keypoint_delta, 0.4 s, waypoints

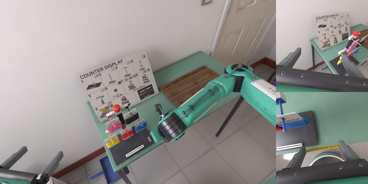R 29 643 311, -18 92 34, 87 0 48, 89. L -342 415 154, 8 40 91, 99 9 -13, 110. Base. Camera 1515, -8 74 67, 99 11 0

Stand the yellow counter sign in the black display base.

R407506439506499505490500496 L500500500500500500500500500 B500500500
